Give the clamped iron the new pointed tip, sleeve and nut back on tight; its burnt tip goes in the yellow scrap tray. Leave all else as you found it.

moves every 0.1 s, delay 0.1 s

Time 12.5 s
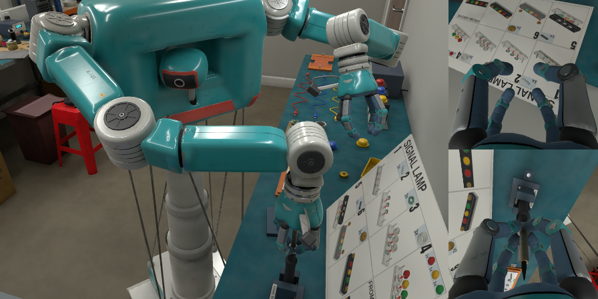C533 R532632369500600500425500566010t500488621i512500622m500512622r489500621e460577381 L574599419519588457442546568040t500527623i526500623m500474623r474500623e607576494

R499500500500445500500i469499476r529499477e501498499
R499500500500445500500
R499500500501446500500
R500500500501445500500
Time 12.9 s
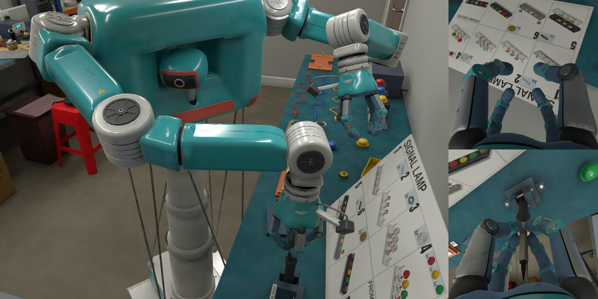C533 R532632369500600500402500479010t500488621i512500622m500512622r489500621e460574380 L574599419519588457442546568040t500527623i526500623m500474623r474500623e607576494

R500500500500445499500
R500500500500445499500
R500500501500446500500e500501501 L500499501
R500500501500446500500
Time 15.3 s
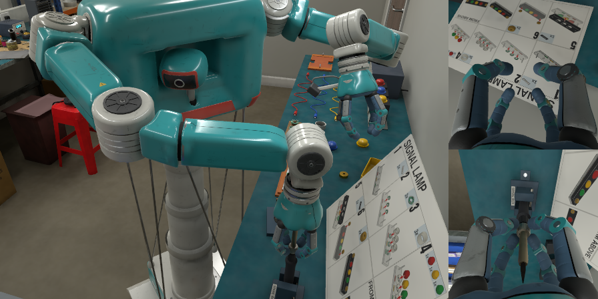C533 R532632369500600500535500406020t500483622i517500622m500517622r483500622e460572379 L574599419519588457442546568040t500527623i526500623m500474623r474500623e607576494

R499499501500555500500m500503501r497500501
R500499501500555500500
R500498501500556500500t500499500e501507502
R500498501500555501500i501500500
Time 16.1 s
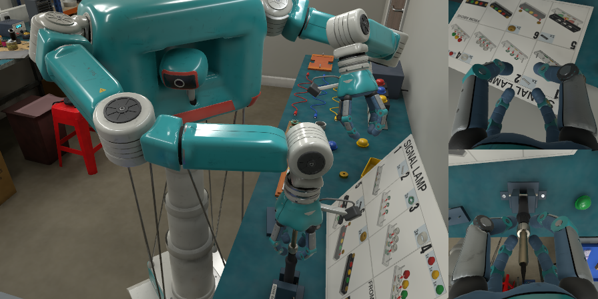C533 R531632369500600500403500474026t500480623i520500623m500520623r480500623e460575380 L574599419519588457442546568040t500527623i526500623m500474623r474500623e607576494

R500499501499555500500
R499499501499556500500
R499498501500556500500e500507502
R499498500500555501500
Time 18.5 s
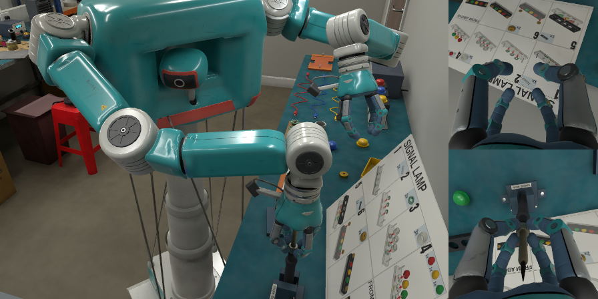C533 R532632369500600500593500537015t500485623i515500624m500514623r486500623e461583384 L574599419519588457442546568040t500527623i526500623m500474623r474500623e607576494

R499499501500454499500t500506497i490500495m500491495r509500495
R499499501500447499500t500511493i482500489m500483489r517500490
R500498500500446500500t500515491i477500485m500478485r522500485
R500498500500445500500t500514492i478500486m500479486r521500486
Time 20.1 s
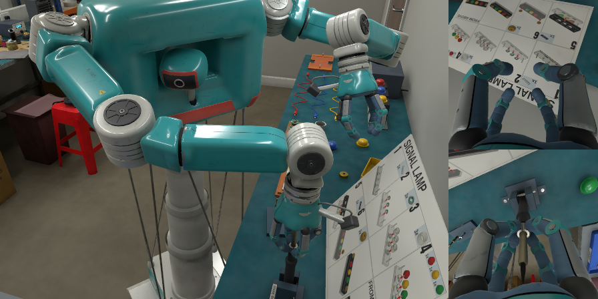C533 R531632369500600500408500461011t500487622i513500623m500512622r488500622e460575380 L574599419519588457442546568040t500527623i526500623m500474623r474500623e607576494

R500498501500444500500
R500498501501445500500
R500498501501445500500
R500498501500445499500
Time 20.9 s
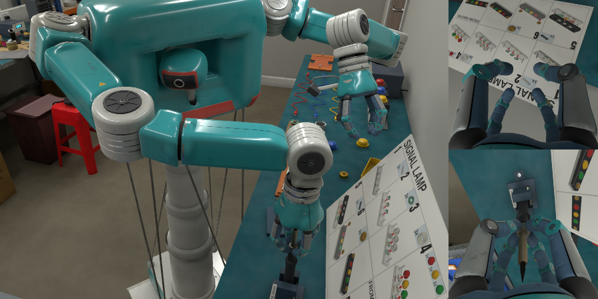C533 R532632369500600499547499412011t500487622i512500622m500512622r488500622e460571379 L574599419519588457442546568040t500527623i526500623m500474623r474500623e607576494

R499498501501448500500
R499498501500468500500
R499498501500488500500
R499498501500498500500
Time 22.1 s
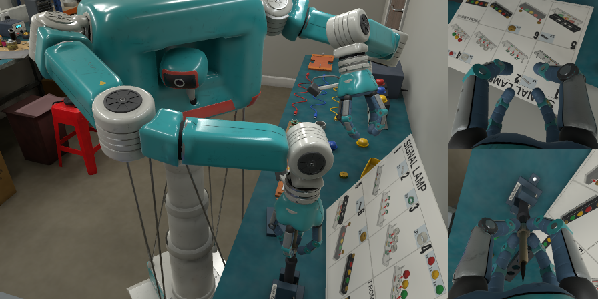C533 R532632369500600500581500442017t500484622i516500623m500515623r485500623e461571380 L574599419519588457442546568040t500527623i526500623m500474623r474500623e607576494

R499498501500553500500t500499500i503500500m500503500r497500500
R499499501500555500500t500499500
R500499501500556500500i502500500m500502500r498500500
R500498501500555500500
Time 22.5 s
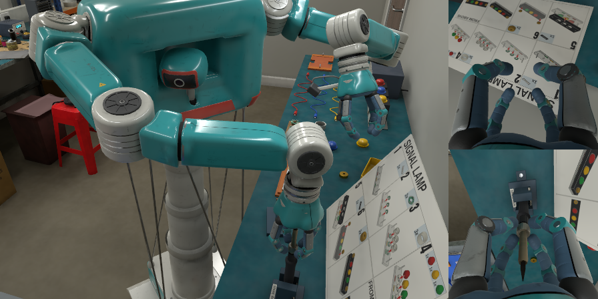C533 R532632369500600500525500403022t500482622i518500623m500518623r482500623e460572379 L574599419519588457442546568040t500527623i526500623m500474623r474500623e607576494

R500498501500555501500t500499500
R499499501499556501500m500501500
R499499500499556500500
R500498500499555500500t500499501r499500500e499508502
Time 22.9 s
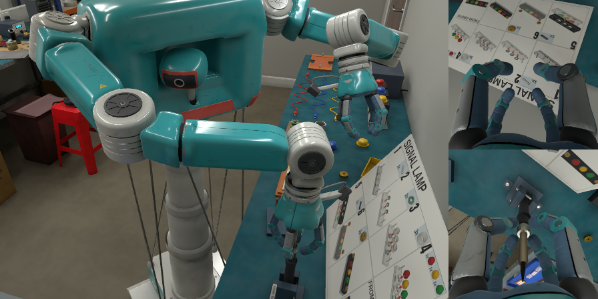C533 R532632369500600500437500423025t500481622i520500623m500519623r481500623e460573380 L574599419519588457442546568040t500527623i526500623m500474623r474500623e607576494

R500498501500555500500
R500499502500556500500
R499498500499556500500
R499498501499555500500
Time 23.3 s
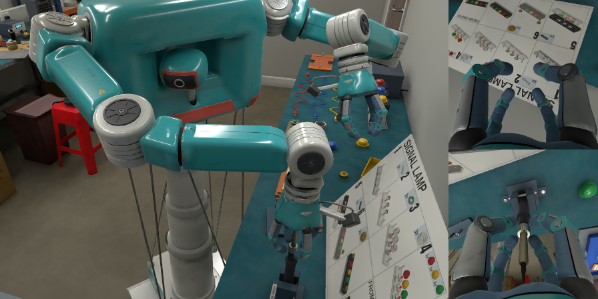C533 R532632369500600500400500495026t500480623i520500623m500520623r480500623e460576381 L574599419519588457442546568040t500527623i526500623m500474623r474500623e607576494

R499499501500555500500
R500499501500555500500
R500499500500555501500
R500498500500555501500
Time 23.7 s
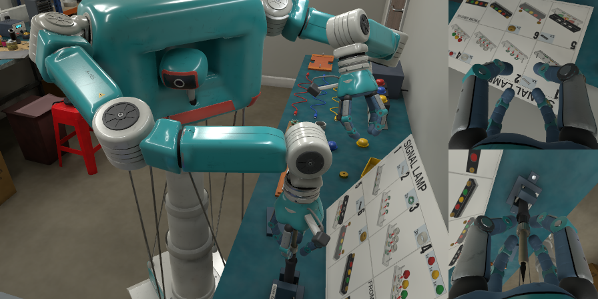C533 R532632369500600500422500563026t500480623i520500623m500520623r480500623e460577381 L574599419519588457442546568040t500527623i526500623m500474623r474500623e607576494

R499498501500556500500
R499498501499556500500
R500498501499555500500e501508504
R500499501500555500500
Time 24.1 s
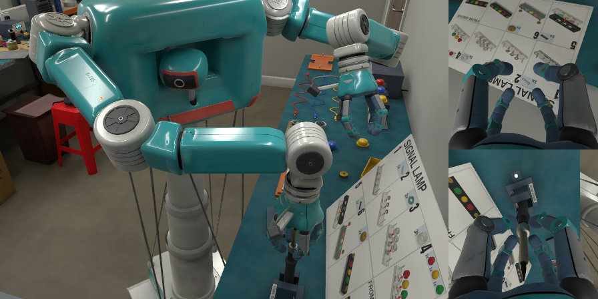C533 R532632369500600500505500600026t500480623i520500623m500520623r480500623e460579382 L574599419519588457442546568040t500527623i526500623m500474623r474500623e607576494

R499499501500555500500
R499499500500556501500
R500499501500556501500
R500498501500551500500
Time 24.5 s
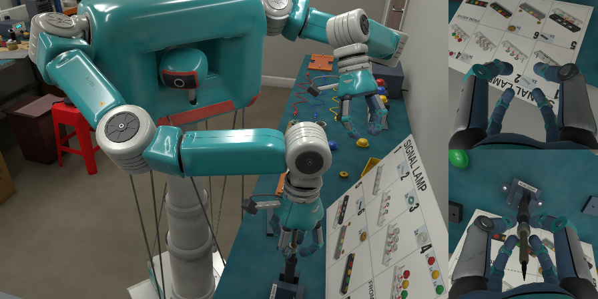C533 R531632369500600500570500571026t500480623i520500623m500520623r480500623e461581383 L574599419519588457442546568040t500527623i526500623m500474623r474500623e607576494

R500498501500532500500
hold
R499498501500502500500
R499498501
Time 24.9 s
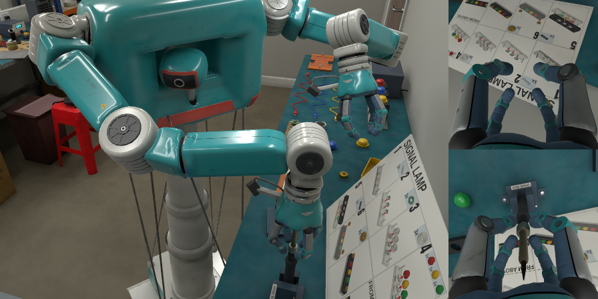C533 R532632369500600500596500529026t500480623i520500623m500520623r480500623e461582384 L574599419519588457442546568040t500527623i526500623m500474623r474500623e607576494

hold
Rt500505500i496500500m500497500r503500500
Rm500496500r504500500
R500499500499499500500t500506500i495500500m500496500r504500500
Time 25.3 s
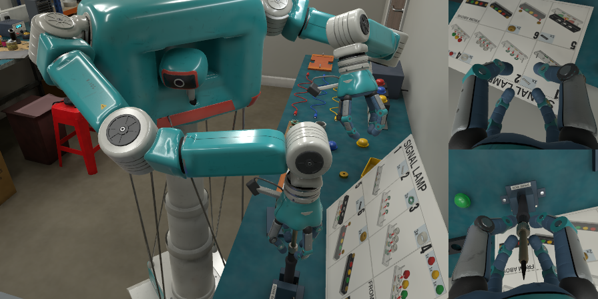C533 R532632369500600500596500529023t500482623i518500623m500519623r481500623e461583384 L574599419519588457442546568040t500527623i526500623m500474623r474500623e607576494

Rt500506500i495500500m500495500r505500500
R500498501500498500500t500505500i495500500m500495500r504500500
R500498501500494500500t500500499i500500499m500495500r505500500
R500499501500487500500i501500499m500500499r505500500
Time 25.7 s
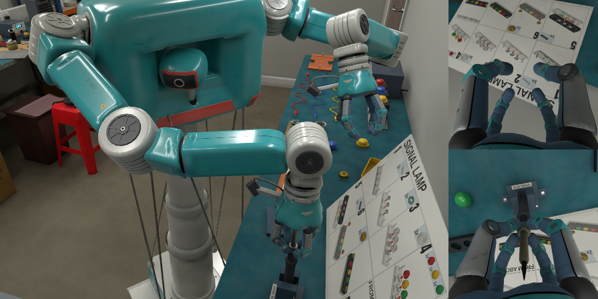C533 R532632369500600500595500531015t500486624i515500624m500515623r485500623e461582384 L574599419519588457442546568040t500527623i526500623m500474623r474500623e607576494

R500499501500470500500t500506498i494500498m500496498r503500499
R499499501500454500500t500512495i485500494m500488494r510500494
R499498501501447499500t500515493i481500490m500483491r515500490e499498498
R500498501501445499500t500513493i483500491
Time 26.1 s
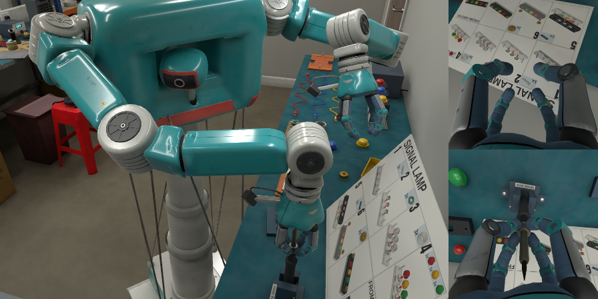C533 R532632369500600500566500575012t500488623i513500623m500513623r488500623e461581383 L574599419519588457442546568040t500527623i526500623m500474623r474500623e607576494

R500498501500444500500
R500498501500444500500r514500492
R499498501500445499500
R499498501500445499500
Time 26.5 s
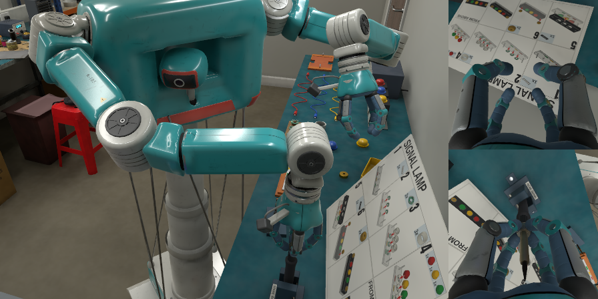C533 R532632369500600500489500599012t500488623i513500623m500513623r488500622e460578382 L574599419519588457442546568040t500527623i526500623m500474623r474500623e607576494

R499498501500444500500
R499498501500445500500t500513493i483500490m500482490r516500491
R499498501500445500500
R499498500500444499500e500499498
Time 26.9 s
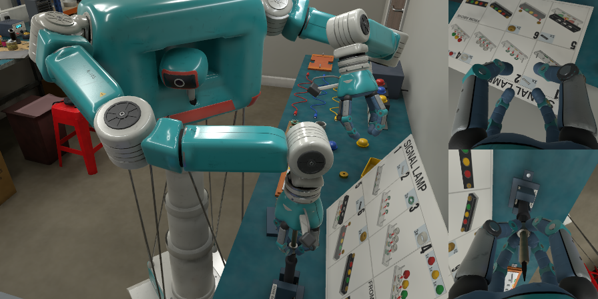C533 R532632369500600500419500559011t500488623i513500623m500513623r488500622e461576381 L574599419519588457442546568040t500527623i526500623m500474623r474500623e607576494

R499498500501445499500
R499498500500445500500
R499498500500444500500
R499498500500445500500t500515492i481500489m500481488r518500489
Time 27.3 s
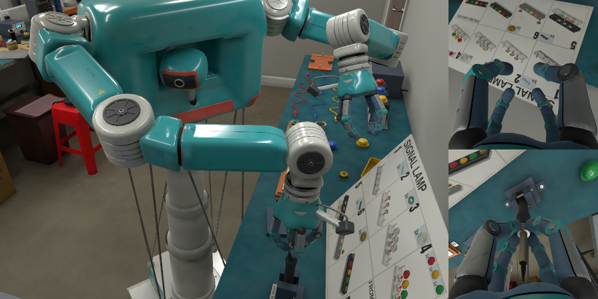C533 R532632369500600500401500490011t500488623i513500623m500513623r488500622e460575380 L574599419519588457442546568040t500527623i526500623m500474623r474500623e607576494

R500498500500445500500t500516491i479500488m500479487r520500488
R500498500500444500500t500517490i478500487m500478486r521500487
R499498500501444500500
R500498500501445499500
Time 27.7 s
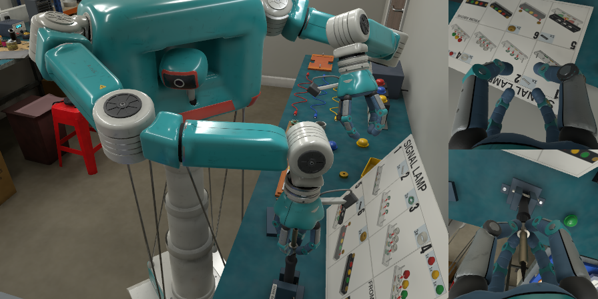C533 R532632369500600500441499419011t500488623i512500623m500513623r488500622e461573380 L574599419519588457442546568040t500527623i526500623m500474623r474500623e607576494

R500498500500445499500
R500498500500444500500e500499501
R500498501500445500500
R500499501500445500500
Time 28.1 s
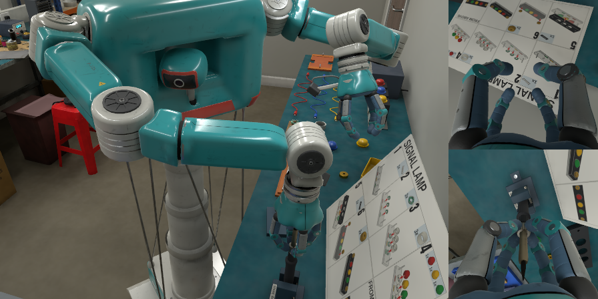C533 R532632369500600500520500402011t500488623i513500623m500513623r488500622e461571379 L574599419519588457442546568040t500527623i526500623m500474623r474500623e607576494

R500498501500444500500
R500498501501448500500
R500499501501468500500
R500498501500488499500
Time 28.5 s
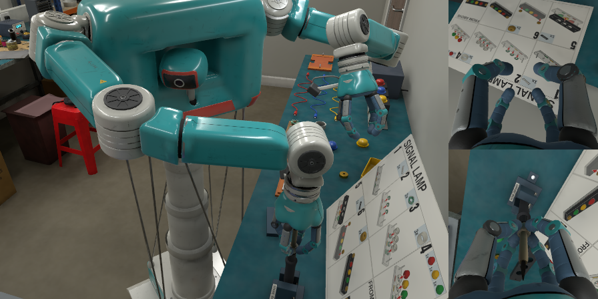C533 R532632369500600500585500447011t500488623i513500623m500513623r488500622e461570379 L574599419519588457442546568040t500527623i526500623m500474623r474500623e607576494

hold
hold
R500499501500501500500t500513493i483500490m500483490r516500490
R500499501500503500500t500504498i494500497m500494497r506500497
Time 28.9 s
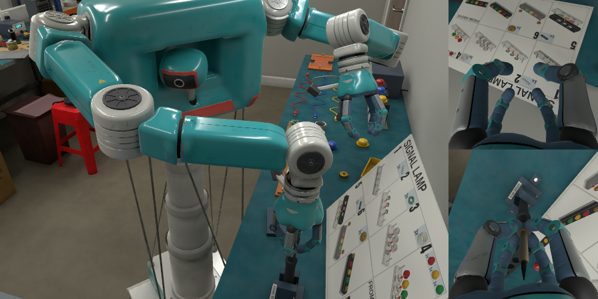C533 R532632369500600500590500456011t500488623i513500623m500513623r488500622e460570379 L574599419519588457442546568040t500527623i526500623m500474623r474500623e607576494

R500498501500506500500t500499500i501500500m500501500r499500500
R500499501500511500500t500498500i502500500m500502500r498500500
R500499501500528501500t500497500i503500500m500503500r497500500
R500499501499546501500t500496500i504500500m500504500r496500500
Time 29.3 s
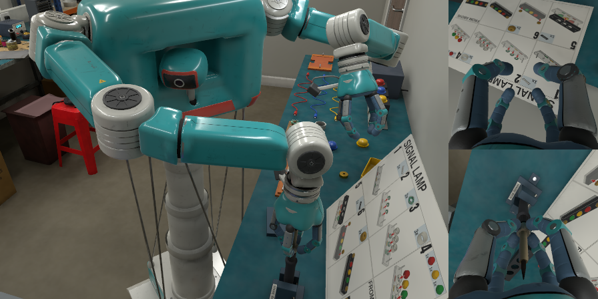C533 R532632369500600500585500448015t500486624i515500623m500514623r486500623e460570379 L574599419519588457442546568040t500527623i526500623m500474623r474500623e607576494

R500498501499554500500t500495499i504500500m500505500r495500500e499506501
R499498501500555500500t500497499m500502500r497500500
R499499500500555500500i501500500m500501500r499500500
R499499500499555500500
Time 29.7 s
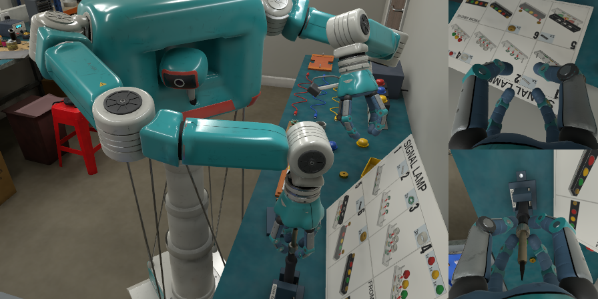C533 R532632369500600500517500401024t500481623i519500623m500519623r481500623e461572380 L574599419519588457442546568040t500527623i526500623m500474623r474500623e607576494

R499499501499556500500
R499498501500556500500
R500498500500555500500
R500498500500555501500
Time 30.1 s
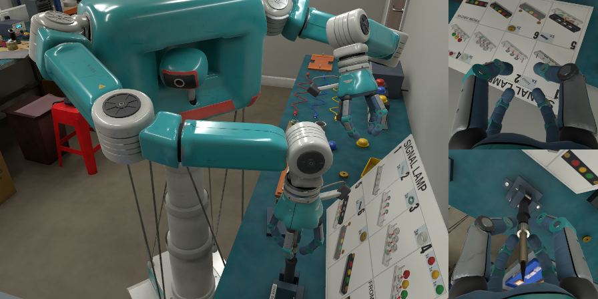C533 R532632369500600500446500416024t500481623i519500623m500519623r481500623e460573380 L574599419519588457442546568040t500527623i526500623m500474623r474500623e607576494

R500499501500556501500e500507503
R499499501499556500500
R499499501499555500500
R499498500499555500500
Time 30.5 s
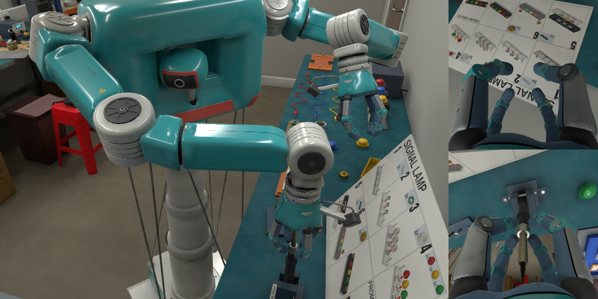C533 R532632369500600500401500483024t500481623i519500623m500519623r481500623e460575380 L574599419519588457442545568040t500527623i526500623m500474623r474500623e607576494

R500498501500555500500
R500498501500556500500
R500499501500556501500
R499499501500555501500
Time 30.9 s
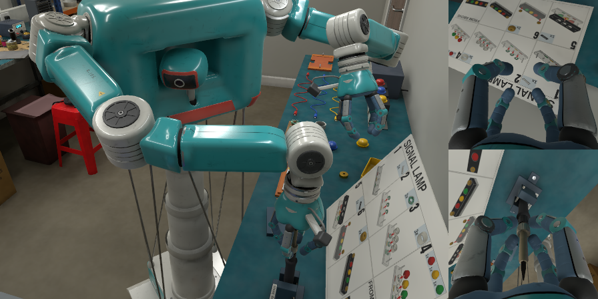C533 R532632369500600500421500562024t500481623i519500623m500519623r481500623e460576381 L574599419519588457442546568040t500527623i526500623m500474623r474500623e607576494

R499498501499555500500e500507502
R500498501499556500500
R500499501500556500500
R499499501500555500500
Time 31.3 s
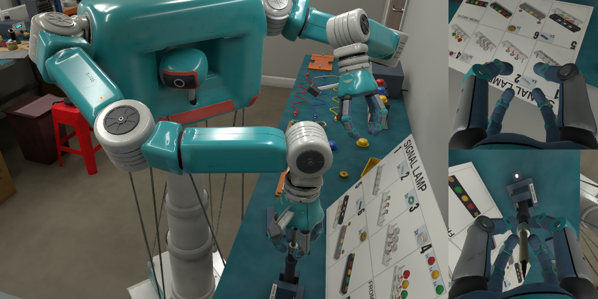C533 R532632369500600500504500600024t500481623i519500623m500519623r481500623e461579382 L574599419519588457442546568040t500527623i526500623m500474623r474500623e607576494

R499498500500555500500
R500498500500556501500
R500498501500556501500e503508506
R500499501499551500500
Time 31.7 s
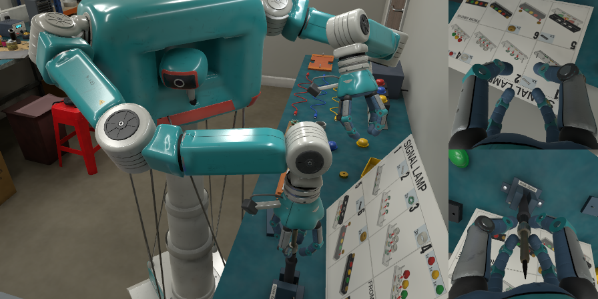C533 R532632369500600500570500572024t500481623i519500623m500519623r481500623e461580383 L574599419519588457442546568040t500527623i526500623m500474623r474500623e607576494

R499499501499532500500
R499498500500512500500
hold
hold
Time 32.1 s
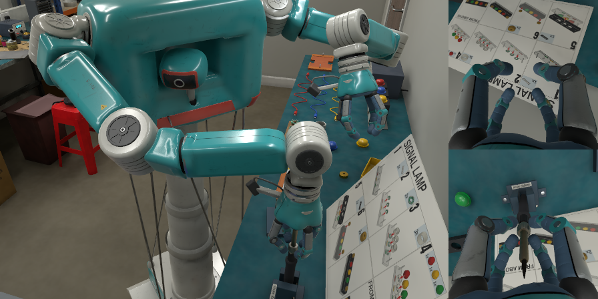C533 R532632369500600500595500530024t500481623i519500623m500519623r481500623e461583384 L574599419519588457442546568040t500527623i526500623m500474623r474500623e607576494

R499499501500499500500t500504500i496500500m500496500r503500500
Ri495500500r504500500
R499499501500499500500t500504500i495500500m500496500r504500500
R500498501500498500500t500504500i494500500m500495500r504500500
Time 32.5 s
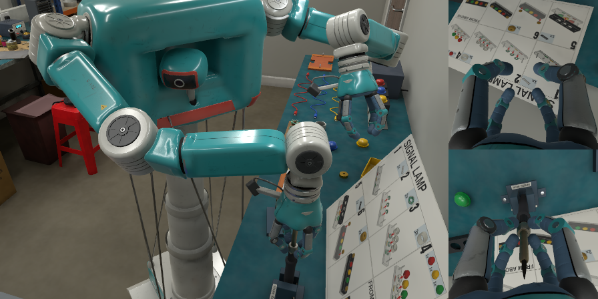C533 R532632369500600500595500531018t500484623i516500623m500516623r484500623e461583384 L574599419519588457442546568040t500527623i526500623m500474623r474500623e607576494

R500498501500494500500t500504500i499500499m500495500r504500500
R500498501500487500500t500499500i500500499m500499500r505500500
R500499501500470500500t500503498i493500497m500495497r505500498
R499499501500454500500t500509495i484500493m500487493r512500493
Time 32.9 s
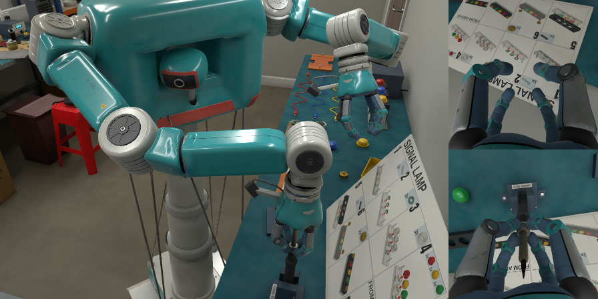C533 R532632369500600500592500540015t500485624i515500624m500514624r486500624e461582384 L574599419519588457442546568040t500527623i526500623m500474623r474500623e607576494

R499498501500447499500t500512494i481500491m500484491r515500491
R499498500500445499500r515500491
R500498500500445500500
R500498500500445500500
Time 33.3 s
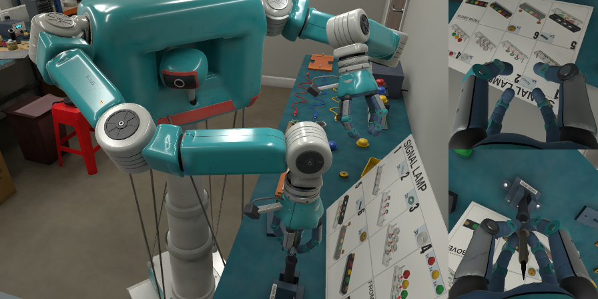C533 R532632369500600500539500592012t500487622i513500623m500512623r487500623e460580382 L574599419519588457442546568040t500527623i526500623m500474623r474500623e607576494

R500498501500445499500
R500498501500445499500t500511494i481500489m500483490r517500490
R500498500500445500500t500512493i480500488m500482489r518500489e500498500
R500498501500444500500
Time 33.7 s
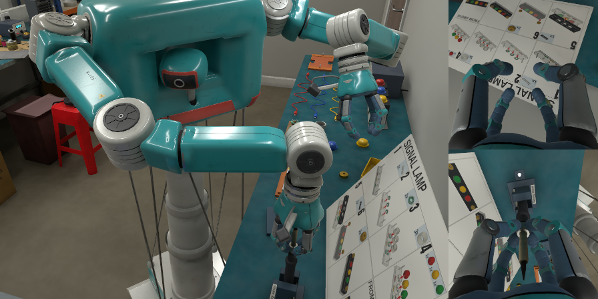C533 R532632369500600500459500591012t500487622i513500623m500512623r488500623e460577381 L574599419519588457442546568040t500527623i526500623m500474623r474500623e607576494

R500498501500444500500t500513493i479500487m500481488r519500488
R500498501501445499500i478500487m500480488r520500488
R500498501501445499500t500514492i477500486m500479487r521500487
R500498501500445499500
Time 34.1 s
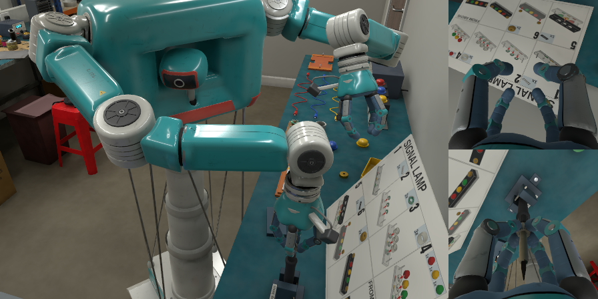C533 R532632369500600500405500531011t500487622i513500623m500512623r488500622e460575381 L574599419519588457442546568040t500527623i526500623m500474623r474500623e607576494

R500498501500445500500
R500498501500444500500
R500498501500445500500
R500498501501445500500
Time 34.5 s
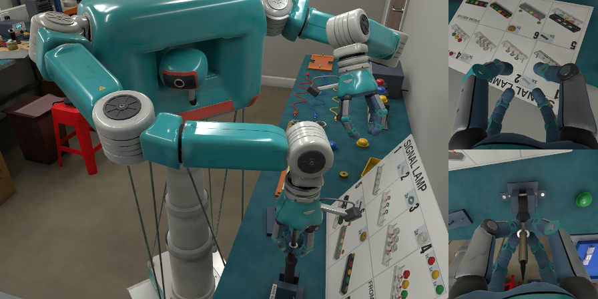C533 R532632369500600500413500450011t500488622i512500623m500512622r488500623e460573380 L574599419519588457442546568040t500527623i526500623m500474623r474500623e607576494

R500498501501445500500e500501501
R500498501500445499500
R500498501500444499500
R500498501500444500500
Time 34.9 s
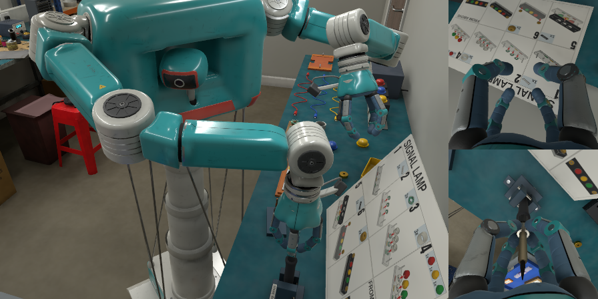C533 R532632369500600500478500403011t500487622i512500623m500512622r488500623e460573380 L574599419519588457442546568040t500527623i526500623m500474623r474500623e607576494

R500498501501445500500
R500498501501445500500
R499498501500445500500
R499498501500448500500
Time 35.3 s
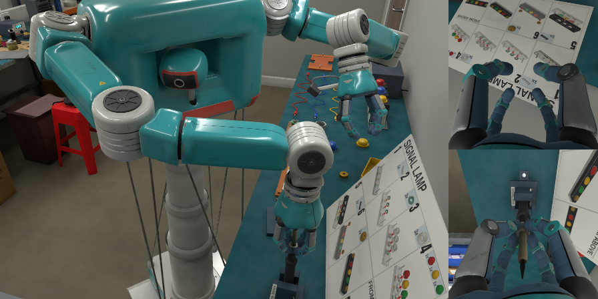C533 R532632369500600500566500425011t500487622i512500623m500512622r488500623e460570379 L574599419519588457442546568040t500527623i526500623m500474623r474500623e607576494

R500499501500468500500t500512494i481500489m500482490r518500489
R499499501500489500500
hold
Rt500512493
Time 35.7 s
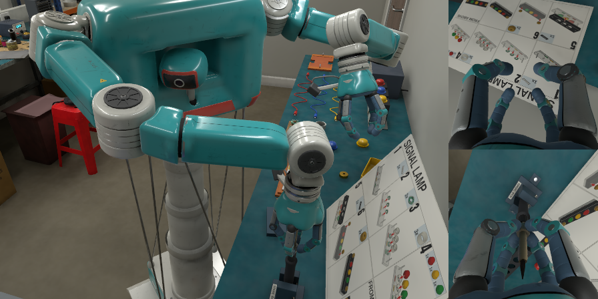C533 R532631369500600500590500455011t500487623i512500623m500512623r488500623e461570379 L574599419519588457442546568040t500527623i526500623m500474623r474500623e607576494

Rt500509495i485500492m500486492r514500492
R499498501500501500500t500503499i495500498m500495498r505500498
R500499501500502500500t500499500i501500500m500501500r499500500
R500499501500505500500t500498500i502500500m500502500r498500500
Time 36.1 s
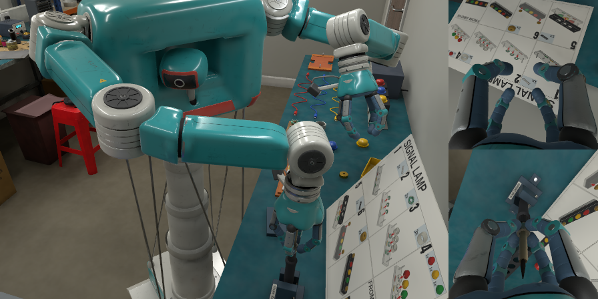C533 R532631369500600500589500454013t500487623i513500624m500513623r487500623e461570379 L574599419519588457442546568040t500527623i526500623m500474623r474500623e607576494

R499499501500511500500t500497500i503500500m500503500r497500500
R499499501500528500500t500496500i503500500m500504500r497500500
R500499501499545500500t500498500
R500498501499553500500t500499500i503500500r498500500e500505501
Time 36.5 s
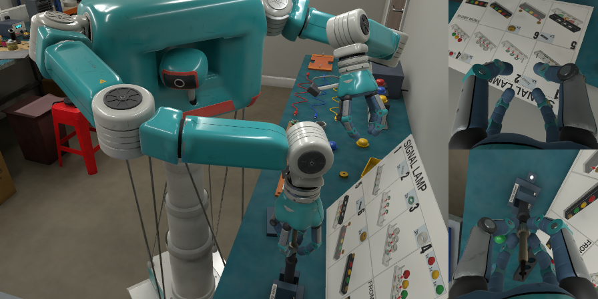C533 R532632369500600500571500429020t500483623i516500624m500517623r484500623e461570379 L574599419519588457442546568040t500527623i526500623m500474623r474500623e607576494

R500498501500554500500t500499500
R499498500500554500500m500501500r499500500
R499498500500554501500r499500500
R499498501499555500500
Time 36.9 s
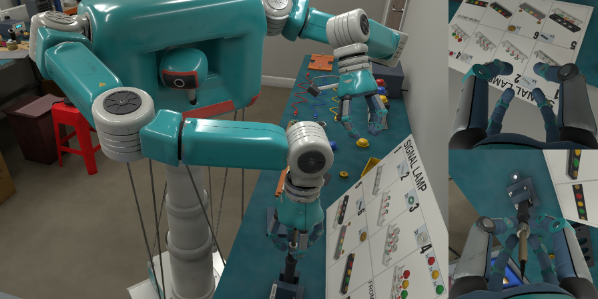C533 R532631369500600500497500400023t500482623i518500624m500518623r482500623e460572379 L574599419519588457442546568040t500527623i526500623m500474623r474500623e607576494

R500499501499555500500
R499499500500554500500
R499499501500554500500e500506501
R500498501499554500500
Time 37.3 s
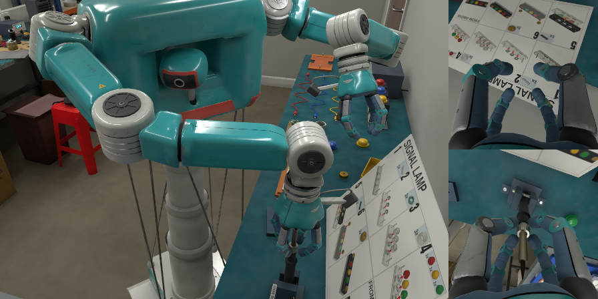C533 R532632369500600500425500434023t500481623i519500624m500518623r482500623e460572380 L574599419519588457442546568040t500527623i526500623m500474623r474500623e607576494

R500498501500554500500
R500498501500554500500
R499499501500554501500
R499499501500554501500
